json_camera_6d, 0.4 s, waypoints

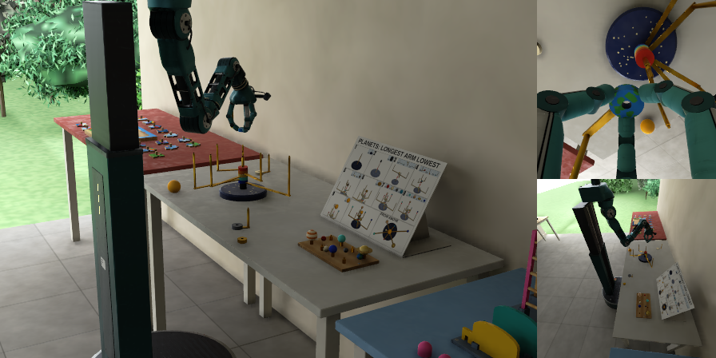R -93 -190 2527, 0 96 29, -67 21 -71, 28, tips 0 -22 151, 19 11 151, -20 11 151. Base. Camera 769, 0 -96 -28
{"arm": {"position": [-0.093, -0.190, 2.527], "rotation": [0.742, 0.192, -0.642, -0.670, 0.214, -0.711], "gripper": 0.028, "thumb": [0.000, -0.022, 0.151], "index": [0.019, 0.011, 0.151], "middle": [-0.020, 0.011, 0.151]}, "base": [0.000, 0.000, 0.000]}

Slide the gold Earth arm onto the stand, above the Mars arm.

{"arm": {"position": [-0.090, -0.172, 2.497], "rotation": [0.712, 0.197, -0.674, -0.702, 0.196, -0.684], "gripper": 0.013, "thumb": [0.000, 0.006, 0.135], "index": [-0.016, -0.009, 0.125], "middle": [0.015, -0.011, 0.124]}, "base": [0.000, 0.000, 0.000]}
